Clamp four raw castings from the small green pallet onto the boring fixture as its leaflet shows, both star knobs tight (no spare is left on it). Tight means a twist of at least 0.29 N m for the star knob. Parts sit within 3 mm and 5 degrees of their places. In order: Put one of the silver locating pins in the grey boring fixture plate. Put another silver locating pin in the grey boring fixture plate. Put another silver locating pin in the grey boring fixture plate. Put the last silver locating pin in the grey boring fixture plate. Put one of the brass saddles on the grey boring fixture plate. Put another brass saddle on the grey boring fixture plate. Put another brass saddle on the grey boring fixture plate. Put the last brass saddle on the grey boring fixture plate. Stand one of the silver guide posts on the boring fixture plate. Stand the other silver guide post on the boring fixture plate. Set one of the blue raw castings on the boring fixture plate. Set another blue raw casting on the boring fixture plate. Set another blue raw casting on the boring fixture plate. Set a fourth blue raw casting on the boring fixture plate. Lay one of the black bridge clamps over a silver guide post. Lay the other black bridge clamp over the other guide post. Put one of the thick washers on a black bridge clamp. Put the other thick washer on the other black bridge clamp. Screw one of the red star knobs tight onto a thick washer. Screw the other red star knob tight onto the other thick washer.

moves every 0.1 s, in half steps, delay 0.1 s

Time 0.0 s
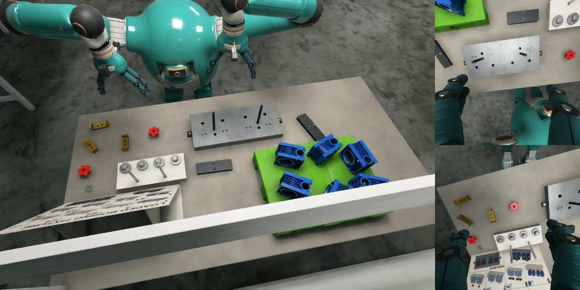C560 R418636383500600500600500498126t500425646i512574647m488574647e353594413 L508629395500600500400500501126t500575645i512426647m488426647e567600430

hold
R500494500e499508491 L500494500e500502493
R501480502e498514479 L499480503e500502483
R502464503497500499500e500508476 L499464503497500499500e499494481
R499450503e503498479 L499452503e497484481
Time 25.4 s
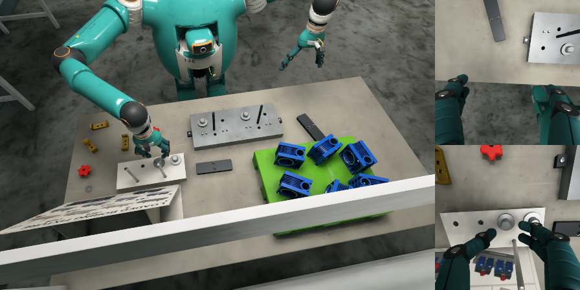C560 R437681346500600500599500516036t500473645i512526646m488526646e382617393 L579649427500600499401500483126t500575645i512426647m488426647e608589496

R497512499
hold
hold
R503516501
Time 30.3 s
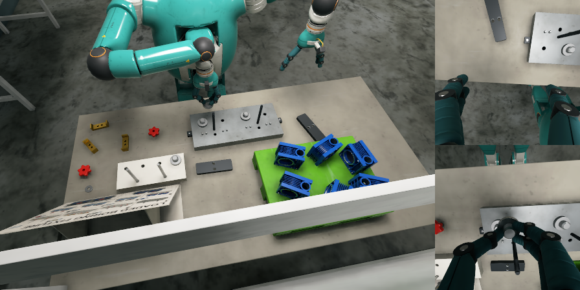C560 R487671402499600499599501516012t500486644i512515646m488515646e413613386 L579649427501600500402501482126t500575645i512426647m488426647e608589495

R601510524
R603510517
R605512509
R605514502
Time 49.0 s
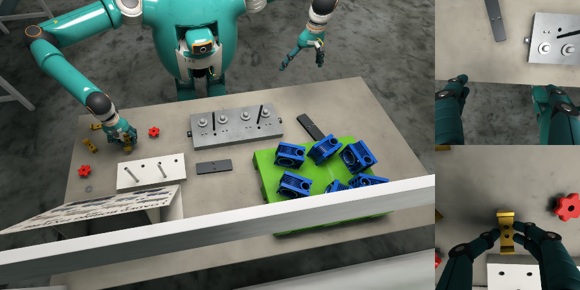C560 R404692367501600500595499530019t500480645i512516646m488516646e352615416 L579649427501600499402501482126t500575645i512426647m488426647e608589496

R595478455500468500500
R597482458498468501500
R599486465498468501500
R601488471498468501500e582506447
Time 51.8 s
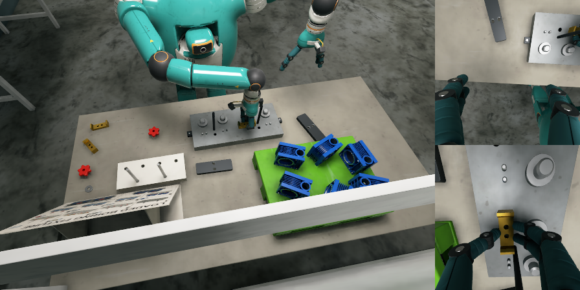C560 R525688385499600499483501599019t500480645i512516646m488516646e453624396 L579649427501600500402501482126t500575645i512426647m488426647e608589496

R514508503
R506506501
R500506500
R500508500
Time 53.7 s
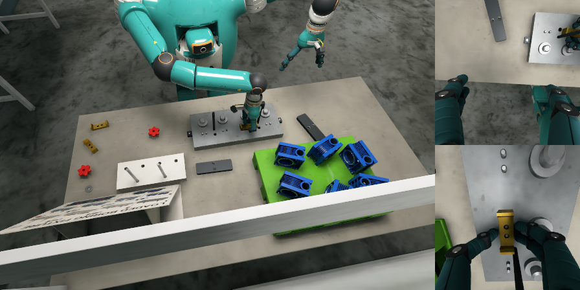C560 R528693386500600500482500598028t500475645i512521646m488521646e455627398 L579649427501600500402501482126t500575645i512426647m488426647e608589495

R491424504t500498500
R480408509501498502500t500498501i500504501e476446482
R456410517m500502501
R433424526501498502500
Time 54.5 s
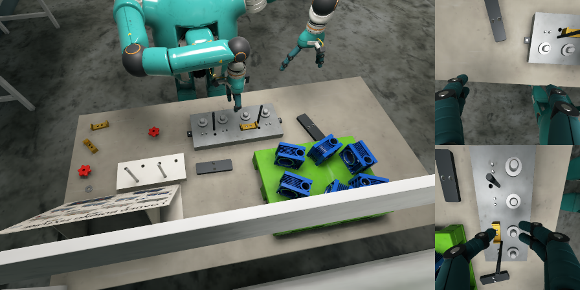C560 R508665393500600499480501598038t500472645i512527647m488527647e435613389 L579649427501600500402501482126t500575645i512426647m488426647e608589496

R391498528501498502500
R390504526501498502500
R391510521
R390514516503498501500
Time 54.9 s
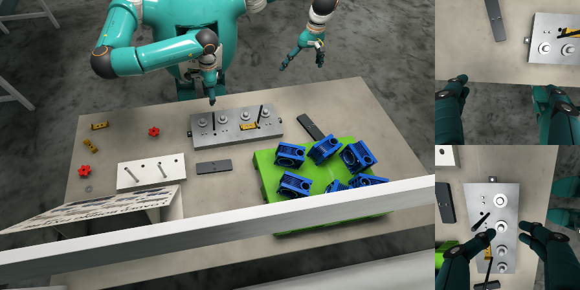C560 R485663400500600499478501597038t500472645i512527647m488527647e413612386 L579649427501600500402501482126t500575645i512426647m488426647e608589496

R390518512503496501500
R390520509
R391520503501498502500
R392520501501498502500
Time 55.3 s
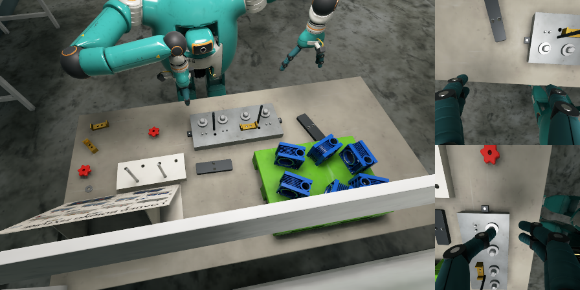C560 R461667402500600500476500597038t500472645i512527647m488527647e388614391 L579649427501600500402501482126t500575645i512426647m488426647e608589496

R390522497501498502500e391488567
R392524493501498502500e394482576
R392524491501498502500e403480585
R393526488501496502500e413476590
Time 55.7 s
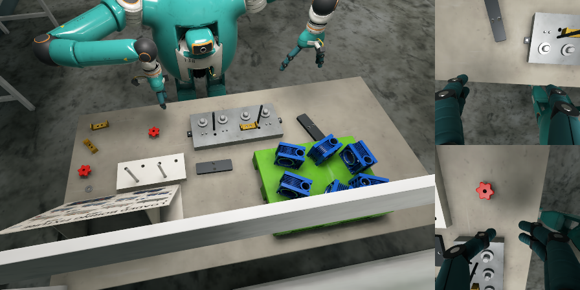C560 R437672402499600501475499597038t500472645i512527647m488527647e363613405 L579649427501600500402501482126t500575645i512426647m488426647e608589496

R394528482
R396534478500498500500
R399538476500498500500
R407542476
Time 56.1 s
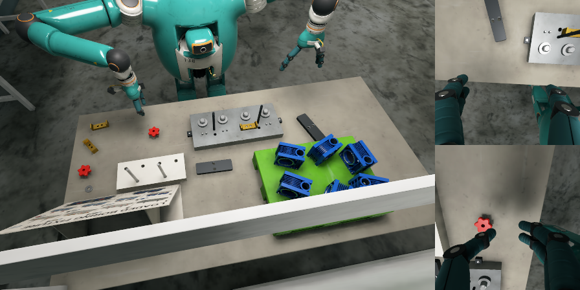C560 R414678398499600501473498596038t500472645i512527647m488527647e347607424 L579649427501600500402501482126t500575645i512426647m488426647e608589496

R431544479500498500500
R455542487
R479526495
R494510499
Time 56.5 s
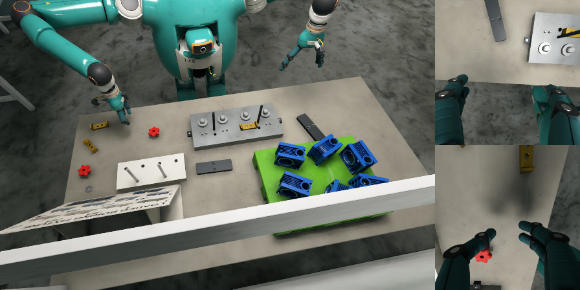C560 R399687394500600502471498596038t500472645i512527647m488527647e342604433 L579649427501600500402501482126t500575645i512426647m488426647e608589496

hold
hold
hold
B499496500
B498490500
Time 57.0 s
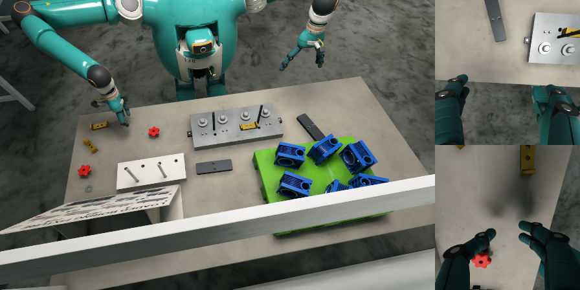C560 R398688394499600502471498596038t500472645i512527647m488527647e342605434 L579649427501600500402501482126t500575645i512426647m488426647e608589496

B497484500
B496478500
R497500499 B495472500
B494468500
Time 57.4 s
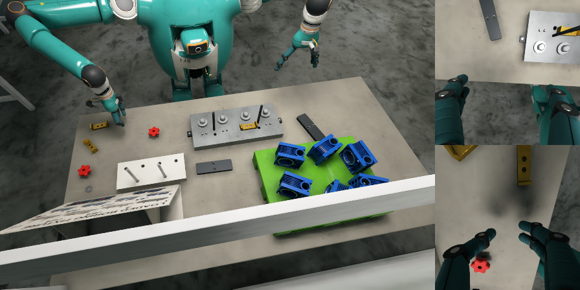C560 R392688394499600502471498596038t500472645i512527647m488527647e335605434 L572649427501600500402501482126t500575645i512426647m488426647e601589496

B493467500
B493467499
B494467499
B494469500
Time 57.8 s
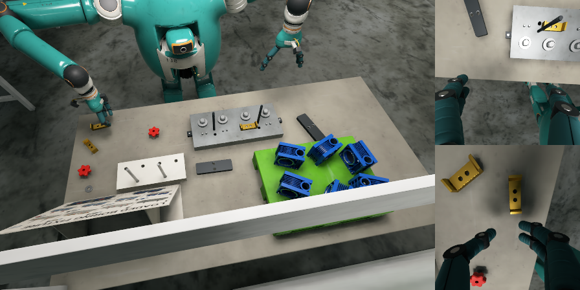C560 R377688394499600502471498596038t500472645i512527647m488527647e321605434 L557649428501600500402501483126t500575645i512426647m488426647e587589496

B495473500
B496478500
B497484500
B498491500
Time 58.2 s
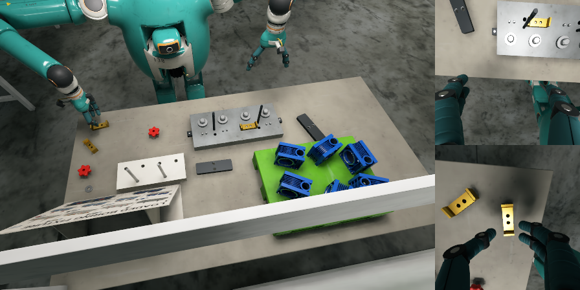C560 R364688395500600502471498596038t500472645i512527647m488527647e308605435 L545649428501600500402501483126t500575645i512426647m488426647e575589496

hold
hold
hold
hold
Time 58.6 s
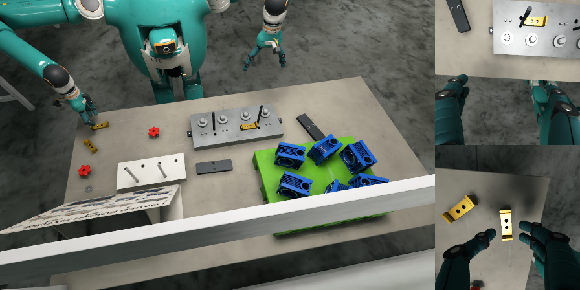C560 R362688395499600502471498596038t500472645i512527647m488527647e306605435 L543649428501600500402501483126t500575645i512426647m488426647e572589496

hold
R503516501
R506534501
R506546501500498500500
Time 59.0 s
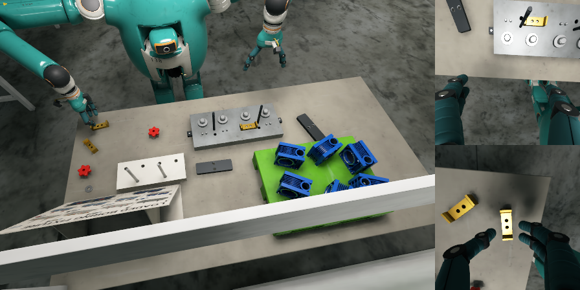C560 R362689395499600502471498596038t500472645i512527647m488527647e306606434 L543649428501600500402501483126t500575645i512426647m488426647e572589496

R503548501t500504500i500495500m500495500
R502542499t500505500i500494500m500494500
R500534500t500505500i500494500m500494500
R500518500t500505500i500494500m500494500
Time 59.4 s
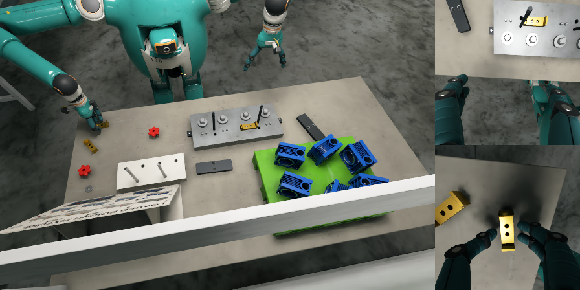C560 R363699395499600502471498596031t500475645i512523647m488523647e307611431 L543649428501600500402501483126t500575645i512426647m488426647e572589496

R499510503t500504500i500495500m500494500
Rt500505500i500494500m500494500
Rt500505500i500495500m500494500
Rt500500501i500499500m500499500
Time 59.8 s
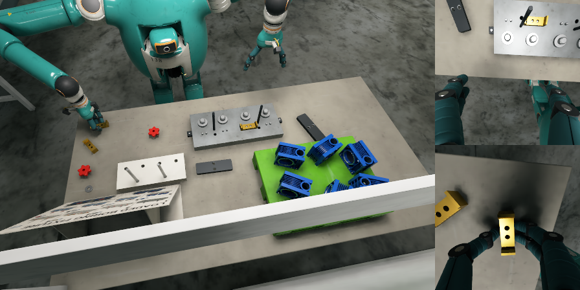C560 R363700395499600501471498596022t500479645i512518647m488518647e307612431 L543649428501600500402501483126t500575645i512426647m488426647e572589496

Rt500506498i500495498m500495498
Rt500512495i500491496m500490496
Rt500516493i500487495m500487495
R499506503t500515494
R508488502
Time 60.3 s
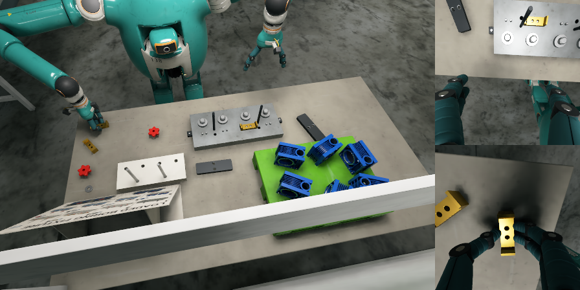C560 R363701394499600501471499596019t500481645i512517646m488517646e307612431 L543649428501600500402501483126t500575645i512426647m488426647e572589496

R522468500501502502500
R554454490
R585456486500502500500
R603468484500504500500
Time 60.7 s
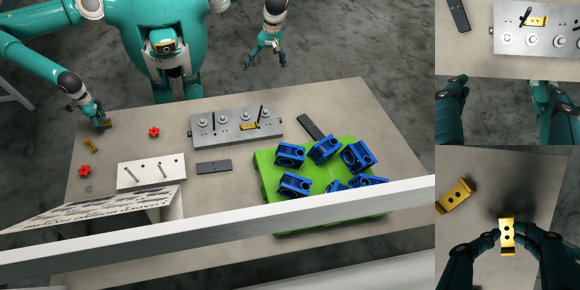C560 R371694393499600501472499596019t500481645i512517646m488517646e309613428 L543649428501600500402501483126t500575645i512426647m488426647e572589496

R609476482500504500500
R609482482500504500500e574536416
R610484484e583528422
R610488484499502498500e589528428
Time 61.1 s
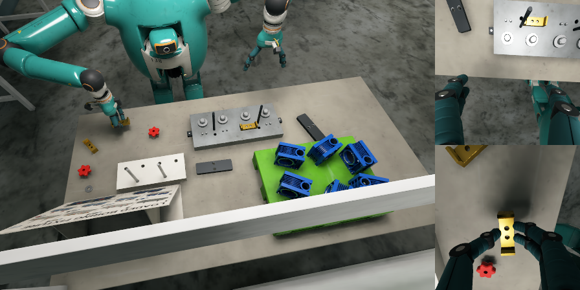C560 R395689390499600501474498597019t500481645i512517646m488517646e322621411 L543649428501600500402501483126t500575645i512426647m488426647e572589496

R611488483499504498500e595524436
R610494484500504500500
R610488481497504499500
R610494484
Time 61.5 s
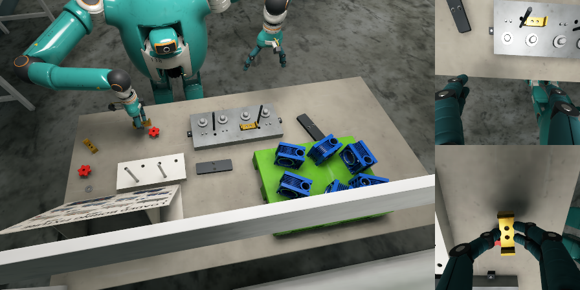C560 R419687386499600501477499597019t500481645i512517646m488517646e343627397 L543649428501600500402501483126t500575645i512426647m488426647e572588496

R610492484499504498500
R610494484
R610494484500504500500
R610496484
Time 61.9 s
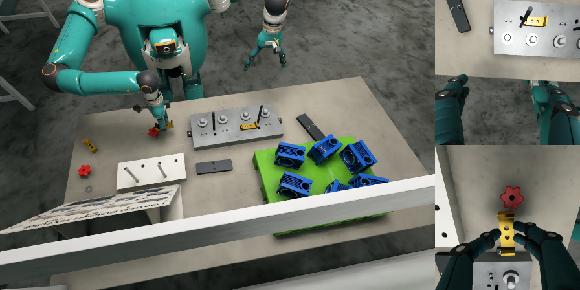C560 R443686382499600500479499598019t500481645i512517646m488517646e367629390 L543649428501600500402501483126t500575645i512426647m488426647e572589496

R610498484499504498500
R609500482
R603504484499502498500
R583510487497502499500
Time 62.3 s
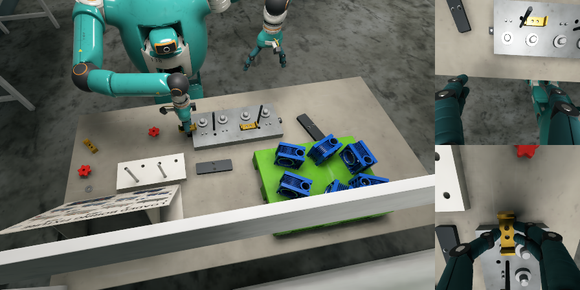C560 R467686379499600501482499598019t500481645i512517646m488517646e391629390 L543649428501600500402501483126t500575645i512426647m488426647e572589496

R561516490497502499500
R532512493
hold
hold
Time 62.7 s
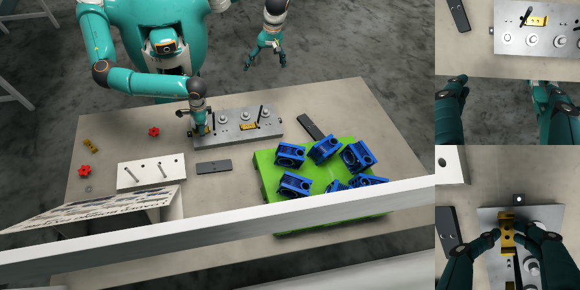C560 R478688377499600500483500599019t500481645i512517646m488517646e406629393 L543649428501600500402501483126t500575645i512426647m488426647e572589496

hold
R509504503
R518508505
R514508503
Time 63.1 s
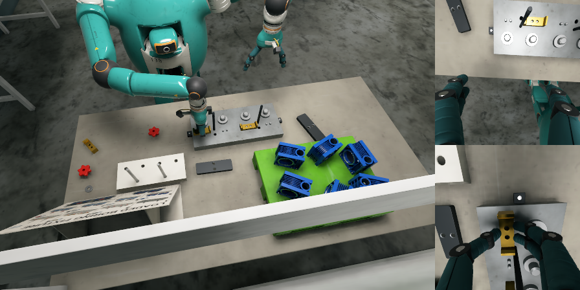C560 R479689378499600500483500599019t500481645i512517646m488517646e407629394 L543649428501600500402501483126t500575645i512426647m488426647e572588496

R504506499
R500506500
R498508501
R500510500
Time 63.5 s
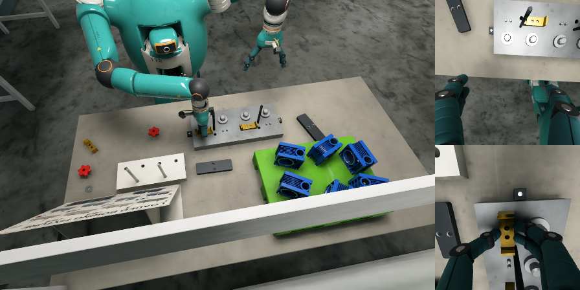C560 R480691378499600500483500599019t500481645i512517646m488517646e408630394 L543649428501600500402501483126t500575645i512426647m488426647e572588496

R500514500
hold
R498504501
hold
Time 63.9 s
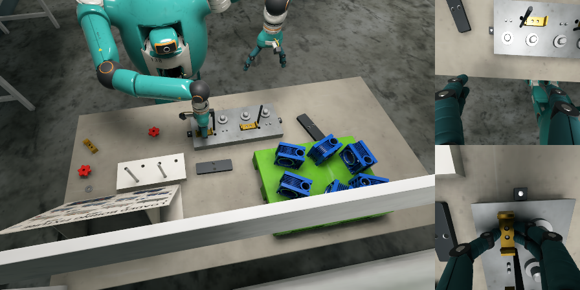C560 R480693378499600500483500599019t500481645i512517646m488517646e409631395 L543649428501600500402501483126t500575645i512426647m488426647e572589496

hold
Rt500508497i500494498m500494498
Rt500501500i500500501m500500501
Rt500499500i500502500m500502500
Rt500498500i500503500m500503500
Rt500497500i500504500m500504500
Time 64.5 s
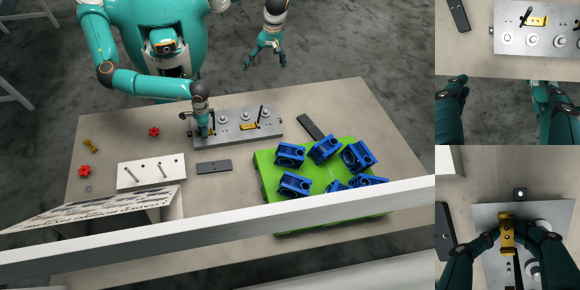C560 R480693378499600500483500599022t500479645i512518646m488518646e408631395 L543649428501600500402501483126t500575645i512426647m488426647e572588496

R500500500i500503500m500503500
Rm500503500
Rt500500499
R503500501
Rm500502500
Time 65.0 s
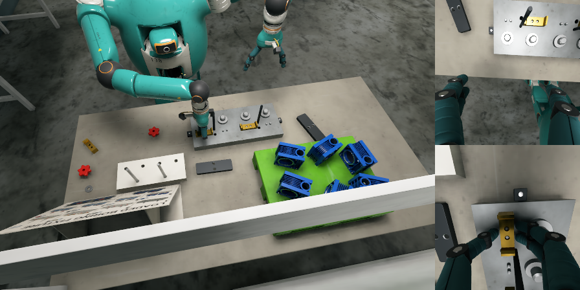C560 R480693378499600500483500599027t500477645i512521646m488521646e408631395 L543649428501600500402501483126t500575645i512426647m488426647e572589496

Rm500502500
hold
hold
R500476500
R498448501500502500500t500497501i500505500m500506501e494468492
